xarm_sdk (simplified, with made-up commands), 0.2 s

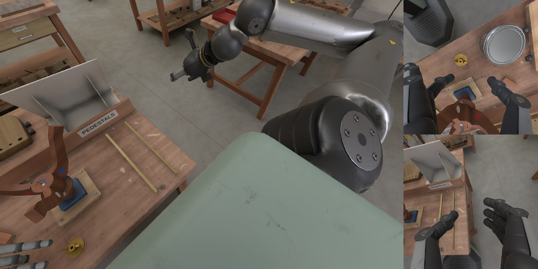R 499 -375 1125, 71 9 -70, -3 -99 -16, 48, tips 0 -33 145, 23 32 147, 0 32 147, -23 32 147. L 420 304 986, 2 1 -100, 52 85 2, 63, tips 0 42 145, 23 -97 134, 0 -39 147, -23 -99 133. Base. Head -46 56. Camera 95 -62 1508, 39 -40 -83, -72 -69 -1
right.set_servo_cartesian([498.9, -374.6, 1124.6, -167.3, -43.9, -10.4])
right.set_gripper_position(322)
right.move_thumb(0.0, -33.2, 144.8)
right.move_index(23.0, 32.4, 146.8)
right.move_middle(0.0, 32.2, 146.6)
right.move_ring(-23.0, 32.3, 146.7)
left.set_servo_cartesian([420.5, 304.0, 986.0, 178.9, 0.7, 148.7])
left.set_gripper_position(426)
left.move_thumb(0.0, 41.6, 144.9)
left.move_index(23.0, -97.5, 133.6)
left.move_middle(0.0, -39.3, 146.7)
left.move_ring(-23.0, -98.6, 132.7)
base.move(0.0, 0.0, 0.0)
head.move(-46.1, 56.2)

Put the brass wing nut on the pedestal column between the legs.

right.set_servo_cartesian([504.5, -366.8, 1124.8, -167.8, -43.8, -10.0])
right.set_gripper_position(327)
right.move_thumb(0.0, -33.9, 145.6)
right.move_index(23.0, 32.3, 146.9)
right.move_middle(0.0, 32.1, 147.0)
right.move_ring(-23.0, 32.1, 147.0)
left.set_servo_cartesian([425.2, 310.7, 981.5, 179.5, 0.6, 148.8])
left.set_gripper_position(425)
left.move_thumb(0.0, 40.8, 144.8)
left.move_index(23.0, -102.2, 129.1)
left.move_middle(0.0, -39.7, 146.8)
left.move_ring(-23.0, -103.4, 128.0)
base.move(1.6, 1.9, -0.1)
